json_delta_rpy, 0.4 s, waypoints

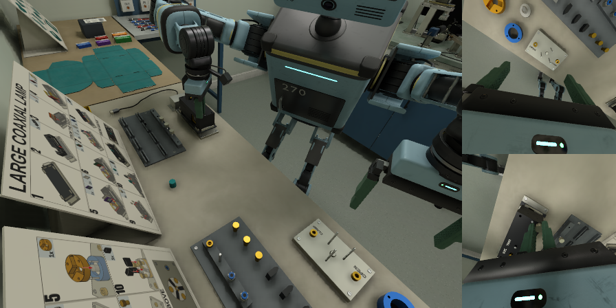R 443 -242 940, 0 1 -100, 94 35 0, 13. L 618 273 1049, 0 0 -100, 0 -100 0, 110. Base. Camera 912 133 1349, -63 -34 -70, -52 85 6

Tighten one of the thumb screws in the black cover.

{"right": {"position": {"x": -0.8, "y": 0.8, "z": 0.6}, "rotation": {"roll": -0.4, "pitch": 0.3, "yaw": -8.0}, "grip": 0.26}, "left": {"position": {"x": -0.2, "y": 0.3, "z": -0.1}}, "base": {"forward": -0.1, "left": 0.0, "turn_left": 0.0}}
